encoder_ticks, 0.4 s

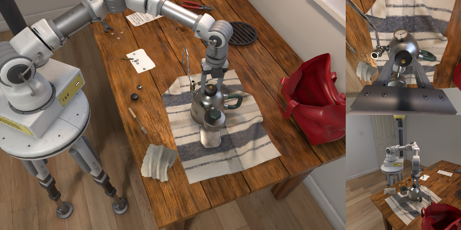R joints -66 74 -74 73 70 80 54, 530 319 152, 0 0 -100, 84 55 0, 46. Torso joints 302. Camera 679 -339 932, -24 52 -82, 91 41 0
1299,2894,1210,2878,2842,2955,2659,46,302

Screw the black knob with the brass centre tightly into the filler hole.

1297,2923,1188,2878,2878,2966,2892,37,302
